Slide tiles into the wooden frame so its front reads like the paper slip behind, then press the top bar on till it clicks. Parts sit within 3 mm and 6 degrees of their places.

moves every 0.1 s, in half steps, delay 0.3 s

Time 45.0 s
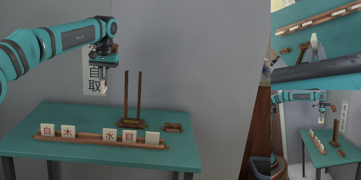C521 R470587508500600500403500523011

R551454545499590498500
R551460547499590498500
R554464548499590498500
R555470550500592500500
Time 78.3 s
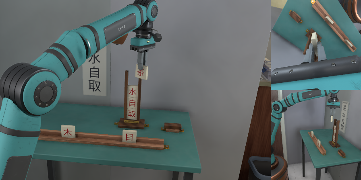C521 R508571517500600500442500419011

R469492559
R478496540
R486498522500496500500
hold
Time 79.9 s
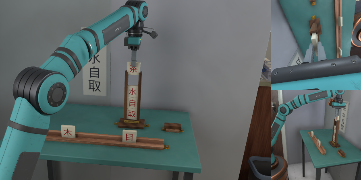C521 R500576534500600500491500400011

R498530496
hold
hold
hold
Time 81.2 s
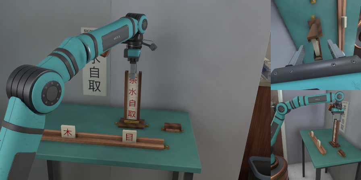C521 R500587534500600499491499400079

R499486498
R499466498
R508444492503502501500
R521428482503508503500
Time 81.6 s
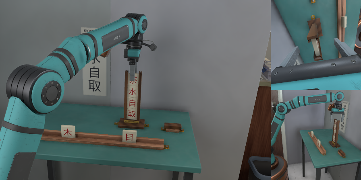C521 R500586534500600499491499400105

R540434472507516506500
R555456465510528509500
R563484466514536511500
R568502466516542512500
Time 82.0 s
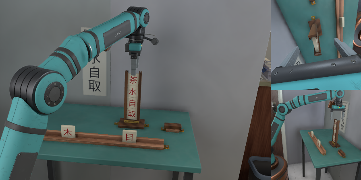C521 R503577532498600501487501401105

R567514468516542512500
R566522471516542512500
R565528474516542512500
R564534476516544512500
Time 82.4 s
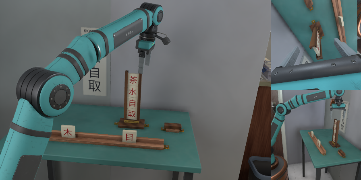C521 R513576528493599509469506405105

R560540478516544512500
R558546479516544512500
R556550482518542512500
R552554484518542512500
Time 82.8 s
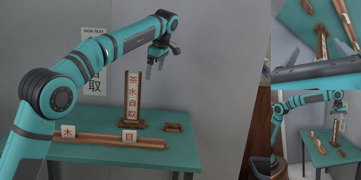C521 R523581524489597520446511417105

R549556487518542512500
R543560490516542512500
R542564490517544514500
R536568493517544514500
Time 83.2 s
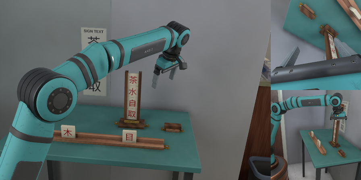C521 R534591521489594533425514436105

R534570494516544512500
R529570496518542512500
R526572499518542512500
R524572500518542512500
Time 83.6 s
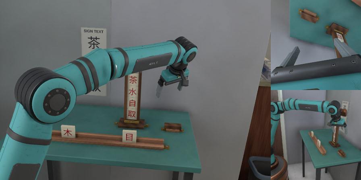C521 R540601520490590543411512455105

R521574502516544512500
R517576504516544512500
R512576503516542512500
R511578504516540511500
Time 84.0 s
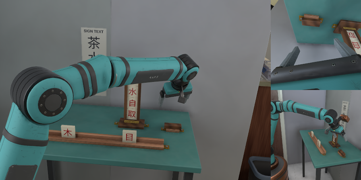C521 R545615520496584555402508482105

R508572503513532510500
R504562505
R502542504503510503500
R498524501
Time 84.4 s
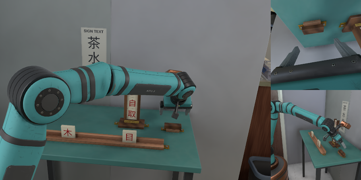C521 R547626521503579561400502503105

hold
hold
R499496498
hold
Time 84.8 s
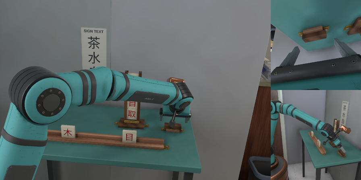C521 R548634522506578563400500509105

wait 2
R499508503
R499520507
R500534511
R499540513
R499536512
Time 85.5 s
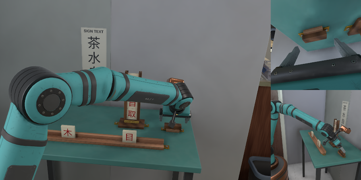C521 R548635522506578563400500509105

R500528509
R500514504
hold
hold
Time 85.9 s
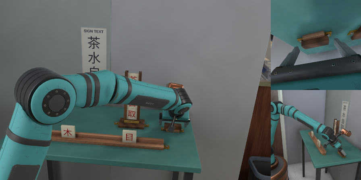C521 R548641524506578563400500509105

hold
R497498499500500500460
R497498499500500500460
R497496499502500499460
R499496498502500499490
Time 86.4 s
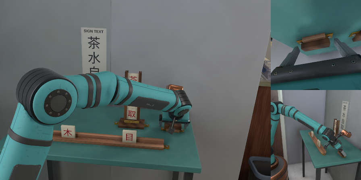C521 R548643525506578563400500509105

R499492498500500500490
R499476498500500500490
R497454499
R497420497
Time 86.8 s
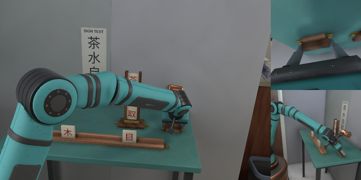C521 R548643525506577563400500509078

R497392497
R495370498
R496362500
R492360501
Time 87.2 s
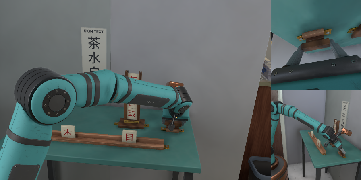C521 R548635525506578563400500509078

R489360500
R483360501
R477360502
R469364505
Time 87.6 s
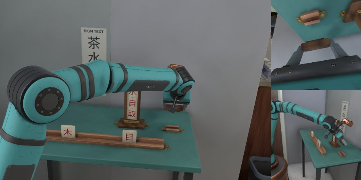C521 R548614525506578563400500509078

R458368508
R439380511
R420392516
R399414518
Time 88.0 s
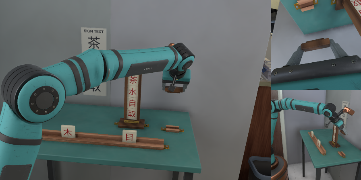C521 R544592526506578563400500510078

R384436520
R373464523
R369482525
R375496524
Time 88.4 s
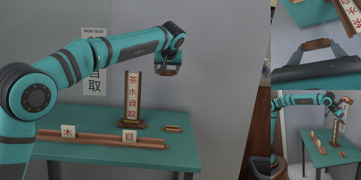C521 R533576528506578563400500510078

R387504521
R409506516
R432504510
R460502504
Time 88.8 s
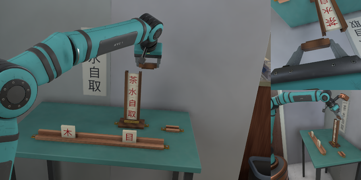C521 R511572533506578563400500510078

hold
R493498499
R497496499
hold
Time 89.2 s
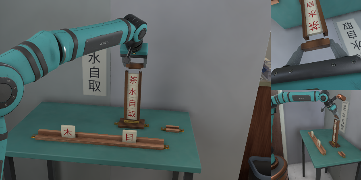C521 R500574535506578563400500510078

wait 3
R498502496
R498506496
R498510496
R499510498
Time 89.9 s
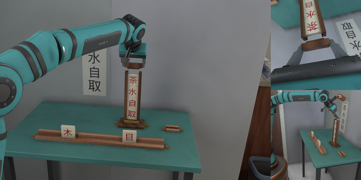C521 R500574535506578563400500509078

R497510499
R497510499
R497512497
R497512497
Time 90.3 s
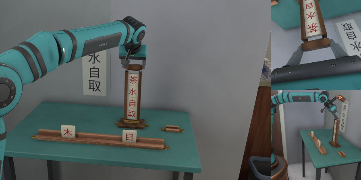C521 R500576535506577563400500509078

R498512496
R499510498
R499510498
R497514499
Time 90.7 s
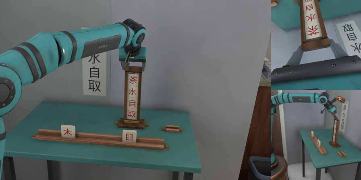C521 R500578535506577563400500509078

R497520499
R497524499
R497498499
hold
hold
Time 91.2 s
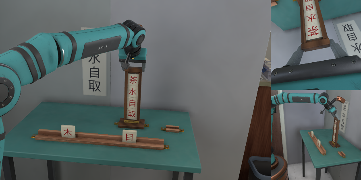C521 R500578535506577564400500510078

hold
hold
hold
R497498499500500500516
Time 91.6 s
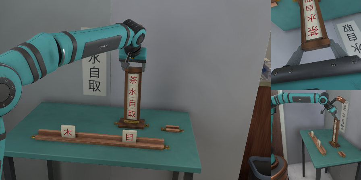C521 R500578535506578563400500509078

hold
hold
hold
R498490496
R499480498
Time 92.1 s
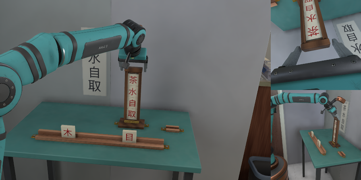C521 R500579535506578563400500509094

R497468499
R497464503
R497470503
R499480503
hold
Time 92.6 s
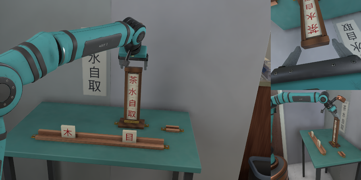C521 R500576535506578563400500509094

hold
R497496497
hold
R497496497
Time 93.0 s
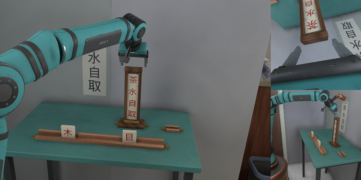C521 R500573536506578563400500509094

hold
R497496499500500500460
R497496499500500500460
R497496499500500500460
R498496496500500500460
R498496496500500500463
hold
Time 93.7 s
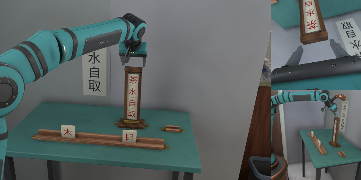C521 R500573536506578563400500509060

hold
hold
R497500499
R497504499
